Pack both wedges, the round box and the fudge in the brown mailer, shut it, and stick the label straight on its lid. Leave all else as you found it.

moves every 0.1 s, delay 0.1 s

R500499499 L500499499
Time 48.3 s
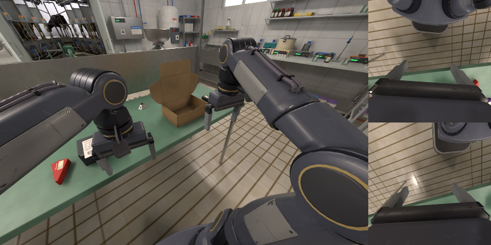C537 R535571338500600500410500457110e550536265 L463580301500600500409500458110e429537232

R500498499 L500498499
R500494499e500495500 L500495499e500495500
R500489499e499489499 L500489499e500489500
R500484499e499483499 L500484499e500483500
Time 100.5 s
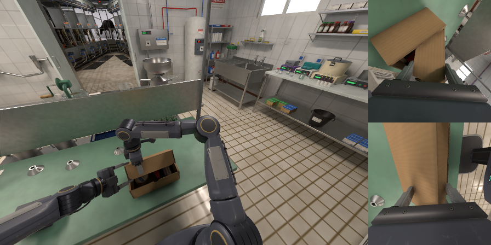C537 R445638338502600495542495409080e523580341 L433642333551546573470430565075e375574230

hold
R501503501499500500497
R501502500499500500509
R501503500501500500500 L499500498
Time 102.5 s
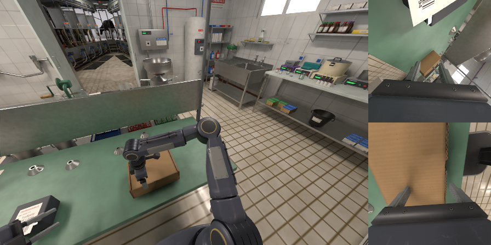C537 R448656332498600503542504409100e525583343 L371650287545545577472425560047e381592179

L456508469501499501500
L457508469501499502496
L464506474
L473505481
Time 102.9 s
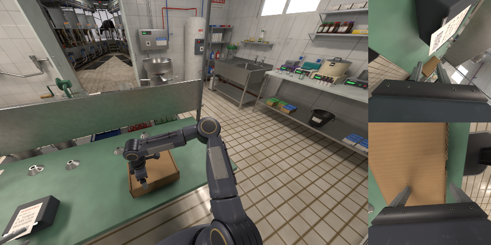C537 R448656332498600503542504409100e526583343 L353653274543545578473424559036e380598177

L486503490500500501500
L496500496
hold
hold
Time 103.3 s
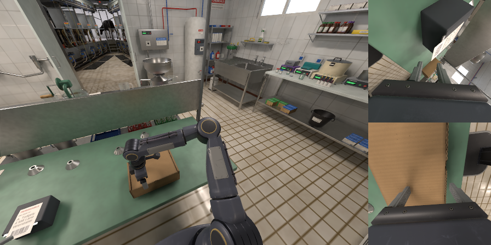C537 R448656332498600503542504409100e526583343 L348654270543545578474423559036e379601177

L501499500
hold
hold
L502499501
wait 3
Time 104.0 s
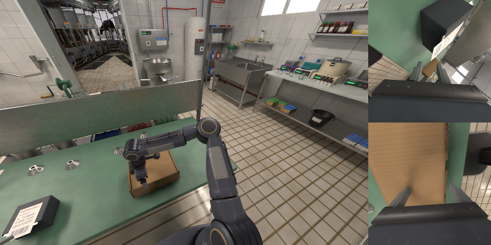C537 R448656332498600503542504409100e526583343 L348654270543545578474424559036e379601177

L498503507
L495507515
L493507520
L493503519
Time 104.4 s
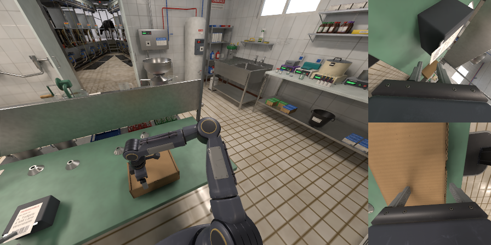C537 R448655332498600503542504409100e526583343 L346656274543545578474424559036e377603179

L494497514
L496492511
L498488507
L499486504
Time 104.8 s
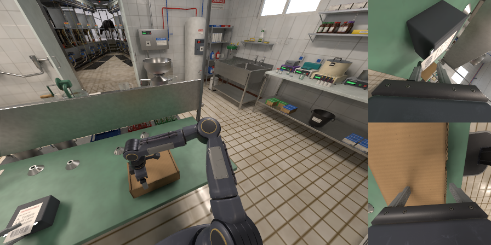C537 R448656332498600503542504409100e526583343 L344655280543546578474424559036e374604184

L500490502
hold
L501499500
L501499500501500500464
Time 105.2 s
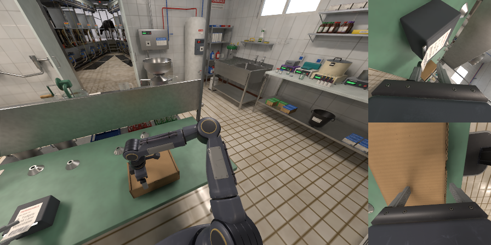C537 R448656332498600503542504409100e526583343 L343652280543546578474424559036e374602185

hold
hold
hold
hold
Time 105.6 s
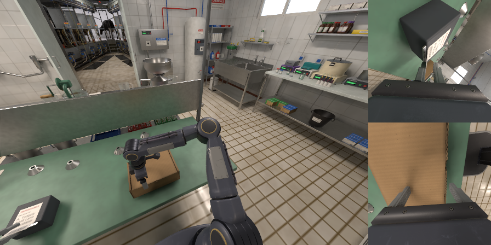C537 R448655332498600503542504409100e526583343 L343652280543545578474423558010e374603185

hold
hold
hold
R503498500498500499497 L501495500
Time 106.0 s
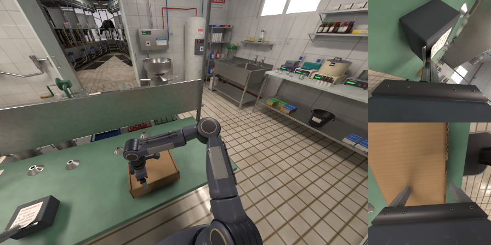C537 R448655332498600503542504409100e526583343 L343652281543545578474423558000e374603185

R505487502 L500488503
R511479511498500499478 L498483506
R519480522e521495500 L497482509
R526485532499500500474e527499502 L497482510
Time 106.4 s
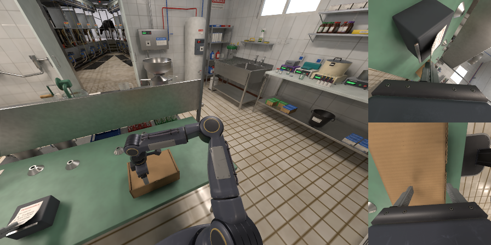C537 R451650335499600501542502409078e528581343 L342648282543545578474423558000e374601186

R529489535e528500501 L497482511
R530490535500500500475e527499500 L497480509
R530490535e525499499 L498476506
R530490535500500500474e523499498 L500473503
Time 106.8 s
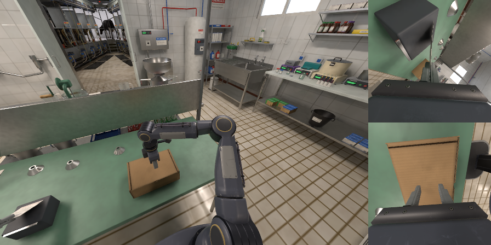C537 R463646349499600501542501409039e540581343 L340640286543545578474423558000e373598189

R529491535e520501498 L501475501
R528491532500500499483e517501498 L501481500
R524492528 L501490500
R517494519
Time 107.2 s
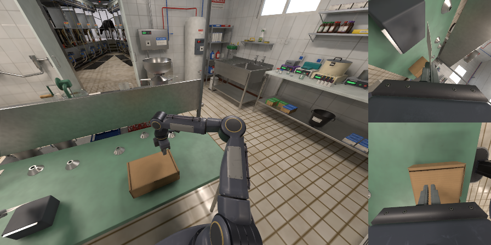C537 R474642363500600500542500409006e549581342 L340632287543545578474423558000e374593190

R509498509500500500500
R503499502
hold
hold
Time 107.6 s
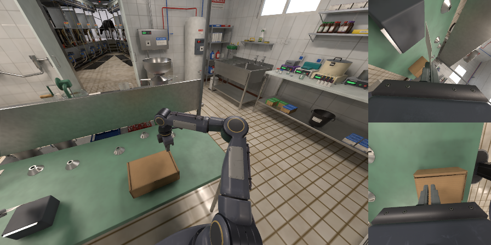C537 R477641367500600500542500409006e551580341 L340631287543545578474423558000e374593190

L513498505
L527498512
L541497519
L547497522500499500500
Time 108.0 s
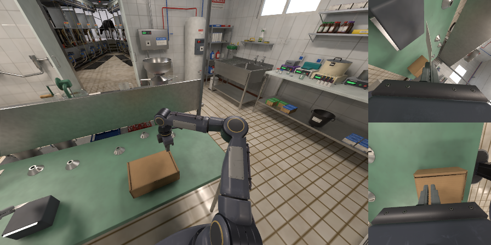C537 R477641367500600500542500409006e551580341 L347631290543545578474423558000e375591189

L550497525
L552497525
L553497525
L552497525
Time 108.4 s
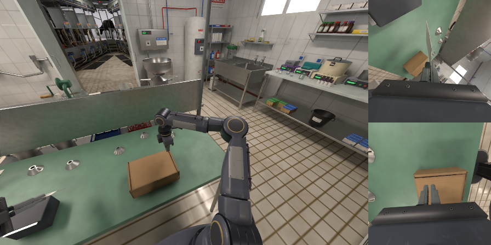C537 R476641367500600500542500409006e551580341 L367631301542545579473423558000e378585188

L552497526
L552497525
L551497524e500485518
L550497524e499485522
